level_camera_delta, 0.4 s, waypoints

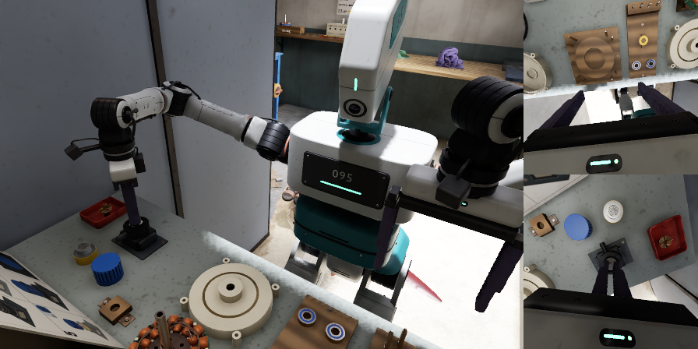R -298 495 633, 0 100 0, -39 0 92, 11. L 251 376 343, 0 100 0, -84 0 54, 128. Base. Camera 574, 1 51 86, 100 -2 0

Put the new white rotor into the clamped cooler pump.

R500501500500500500526 L500500500
